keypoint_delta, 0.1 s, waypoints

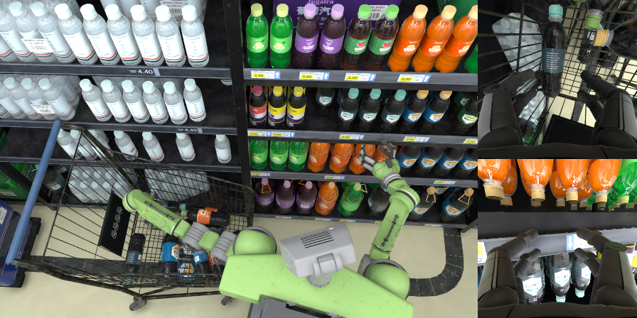R 434 1390 766, -22 25 94, -97 0 -22, 60, tips 18 -38 147, 18 38 147, -18 37 147, -18 -37 147. L -497 1786 699, 4 96 26, 3 26 -96, 72, tips 18 44 147, 18 -44 147, -18 -44 147, -18 44 147. Base. Camera 2432, -5 88 47, 100 5 0

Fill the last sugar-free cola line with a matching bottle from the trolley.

R500500500496500500504500502t500500500i500500500m500500500r500500500 L506518506473498507476499498t500500500i500500500m500500500r500500500 B500500500
